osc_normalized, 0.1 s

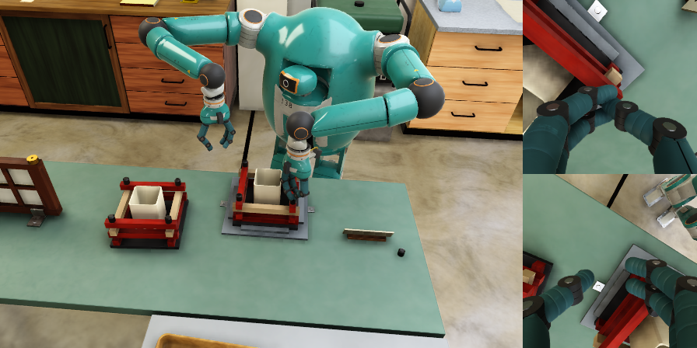R 371 -188 157, 1 0 -100, -80 59 -1, 30, tips 0 -24 146, 12 23 147, -12 23 146. L 462 113 136, 0 1 -100, 49 87 0, 0, tips 0 1 143, 12 -1 145, -12 -2 144. Base. Camera 1280 376 945, -69 -31 -65, -42 91 1

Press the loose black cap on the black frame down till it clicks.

[0.000, 0.000, 0.000, 0.000, 0.000, 0.000, 0.53, 0.000, 0.000, 0.000, 0.000, 0.000, 0.000, 0.000, 0.000, 0.000, -0.001, 0.001, -0.013, 0.000, 0.000, 0.000, 1.00, 0.000, 0.026, 0.017, 0.000, -0.018, 0.012, 0.000, -0.018, 0.012, 0.000, 0.000, 0.000]
